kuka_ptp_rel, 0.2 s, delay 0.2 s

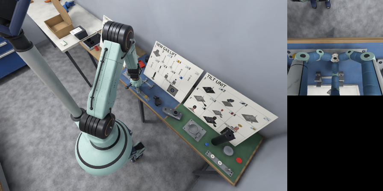R joints -27 40 119 -14 14 -19, 348 196 22, 0 0 -100, 50 86 0, 19, tips 0 -18 132, 15 8 132, -15 9 132. Torso joints 284. Base. Camera 19 -291 936, 31 39 -87, 73 -68 -4

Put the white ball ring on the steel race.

PTP_REL {A1 -2.43, A2 -6.92, A3 2.58, A4 -0.37, A5 0.49, A6 2.51}
GRIP(3.8)
